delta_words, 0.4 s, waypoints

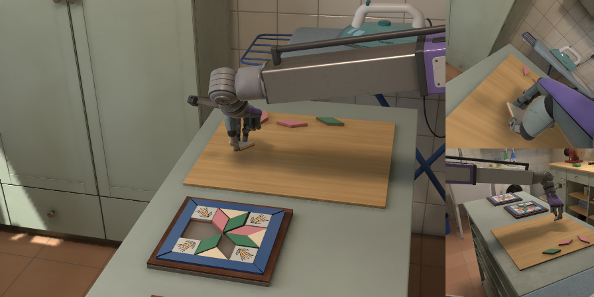R 8 760 1427, 1 100 2, 36 -2 93, 23, tips 15 27 122, 24 64 123, 6 67 124, -8 30 71, -17 31 63. Base. Camera 814, -2 48 88, 100 4 0

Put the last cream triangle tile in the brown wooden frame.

R left 32 up 5 near 92 tipaway 4 ccw 24 tipright 1 close 15t500506499i500499499m500495499r500500498l500500501 B500500500
